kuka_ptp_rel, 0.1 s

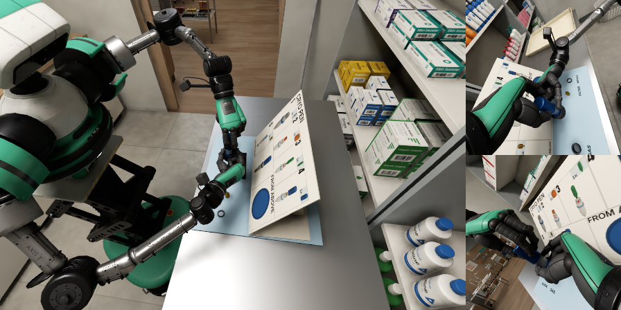R joints 39 31 -46 95 115 -30 17, 502 67 164, -29 96 -7, 96 29 1, 10, tips 15 29 124, 17 64 125, 6 45 63, -10 41 57, -22 42 51. L joints 113 48 -103 104 108 -52 -13, 498 72 207, 0 1 -100, -43 90 1, 21, tips 15 -28 125, 24 -65 125, 6 -64 125, -10 -43 56, -22 -42 51. Torso joints 257. Base. Camera 591 -394 704, -11 63 -77, 99 13 -3

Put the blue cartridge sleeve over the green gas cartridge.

R: GRIP(0.0)
L: PTP_REL {A1 -2.61, A2 -3.27, A3 3.06, A4 -6.07, A5 4.96, A6 -7.34, A7 -14.00}
L: GRIP(6.4)
